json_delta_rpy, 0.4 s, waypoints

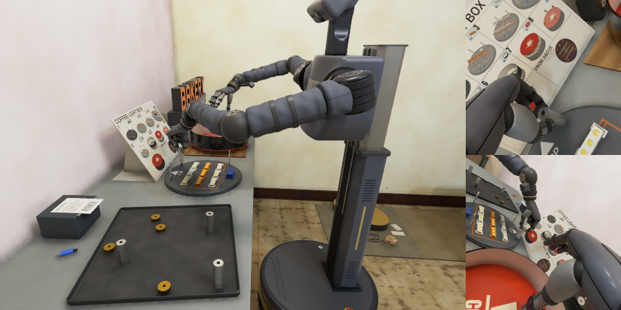R 450 -420 209, 25 36 -90, 52 73 44, 96, tips 15 -12 123, 21 106 124, 4 106 125, -13 107 122, -28 104 102. L 622 -124 96, 4 -3 -100, -82 57 -5, 7, tips 15 -33 124, 15 -63 125, 7 -46 63, -10 -43 56, -22 -42 51. Base. Camera 404 964 504, -1 -93 -37, -100 1 0

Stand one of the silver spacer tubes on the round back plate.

{"right": {"position": {"x": -0.1, "y": -0.1, "z": -0.1}, "thumb": {"thumb_x": -0.1, "thumb_y": 0.1, "thumb_z": 0.0}, "index": {"index_x": 0.0, "index_y": -0.1, "index_z": 0.0}, "middle": {"middle_x": 0.0, "middle_y": -0.1, "middle_z": 0.0}, "ring": {"ring_x": 0.0, "ring_y": -0.1, "ring_z": 0.0}, "little": {"little_x": 0.0, "little_y": -0.1, "little_z": 0.0}}, "left": {"position": {"x": -0.6, "y": -0.7, "z": -20.6}, "rotation": {"roll": 0.0, "pitch": -0.1, "yaw": 0.0}, "grip": 0.00, "thumb": {"thumb_x": 0.0, "thumb_y": -3.0, "thumb_z": -1.0}, "index": {"index_x": 0.0, "index_y": 3.0, "index_z": -1.0}, "middle": {"middle_x": 0.0, "middle_y": 0.8, "middle_z": 0.7}, "ring": {"ring_x": -0.2, "ring_y": -0.3, "ring_z": -0.4}, "little": {"little_x": 0.7, "little_y": 0.8, "little_z": 0.2}}, "base": {"forward": 0.1, "left": 0.0, "turn_left": 0.0}}
